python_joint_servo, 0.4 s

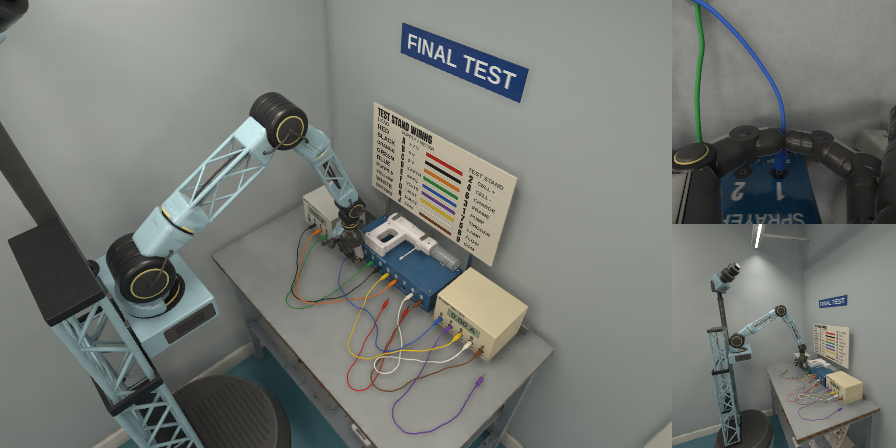R joints 5 56 2 101 7 23 -101, 722 -24 35, 1 7 -100, -2 100 7, 0, tips 0 -12 159, 30 111 168, 0 8 161, -30 82 178. Torso joints 630. Camera -34 -911 1326, 45 56 -69, 76 -65 -4
arm.servo_j([0.085, 0.969, 0.027, 1.763, 0.119, 0.403, -1.767])
arm.gripper.move(0.000)
arm.move_thumb(0.000, -0.012, 0.159)
arm.move_index(0.030, 0.111, 0.168)
arm.move_middle(0.000, 0.008, 0.161)
arm.move_ring(-0.030, 0.082, 0.178)
torso.move(0.630)

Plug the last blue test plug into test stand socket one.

arm.servo_j([0.096, 0.965, 0.037, 1.773, 0.125, 0.358, -1.768])
arm.move_thumb(0.000, -0.007, 0.155)
arm.move_index(0.030, 0.111, 0.169)
arm.move_middle(0.000, 0.000, 0.156)
